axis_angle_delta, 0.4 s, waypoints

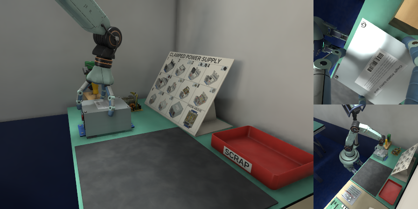R 334 218 85, -23 0 -97, 97 1 -23, 140, tips 0 -56 151, 83 35 139, -81 35 140. Base. Camera 247 -522 330, 39 87 -31, 91 -41 1

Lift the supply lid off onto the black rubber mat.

position: 0.1 -0.2 8.7; rotation: -0.13 -0.44 -0.89 0.8; gripper: 12.5; thumb: 0.0 0.6 0.0; index: -4.3 -0.9 1.0; middle: 4.2 -0.9 0.9
base: 0.0 0.0 0.0
